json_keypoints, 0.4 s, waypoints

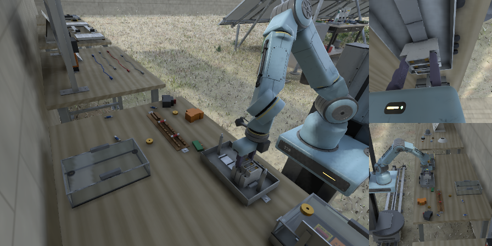R 498 -19 71, 1 1 -100, -100 0 -1, 44. Base. Camera 955 265 524, -46 -69 -56, -85 53 5
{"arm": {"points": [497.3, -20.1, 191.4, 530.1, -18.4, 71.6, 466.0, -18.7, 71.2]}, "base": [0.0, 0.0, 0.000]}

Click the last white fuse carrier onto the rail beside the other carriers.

{"arm": {"points": [499.8, -20.6, 179.3, 525.3, -18.4, 59.0, 470.7, -18.4, 59.8]}}
